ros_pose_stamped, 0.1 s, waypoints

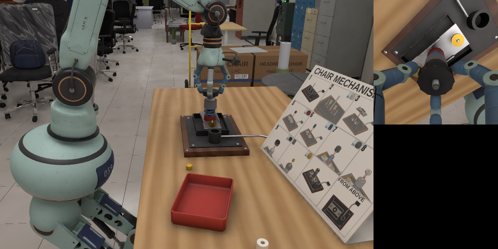R 382 120 993, -1 1 -100, -85 -53 0, 58, tips 0 -37 146, 32 19 147, -32 18 146. Base. Camera 454 -907 1304, -14 91 -39, 99 15 0
pose: {position: {x: 0.3817, y: 0.1199, z: 0.9927}, orientation: {x: -0.873, y: 0.487, z: 0.004, w: 0.001}}
gripper: {position: 0.0581}
thumb: {thumb_x: 0.0000, thumb_y: -0.0373, thumb_z: 0.1463}
index: {index_x: 0.0320, index_y: 0.0187, index_z: 0.1466}
middle: {middle_x: -0.0318, middle_y: 0.0183, middle_z: 0.1460}
base: {forward: 0.0000, left: 0.0000, turn_left: 0.000}

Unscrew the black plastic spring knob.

pose: {position: {x: 0.3819, y: 0.1204, z: 0.9927}, orientation: {x: -0.875, y: 0.484, z: 0.004, w: 0.001}}
gripper: {position: 0.0492}
thumb: {thumb_x: 0.0000, thumb_y: -0.0333, thumb_z: 0.1463}
index: {index_x: 0.0280, index_y: 0.0157, index_z: 0.1466}
middle: {middle_x: -0.0288, middle_y: 0.0163, middle_z: 0.1460}
base: {forward: -0.0002, left: -0.0001, turn_left: 0.000}
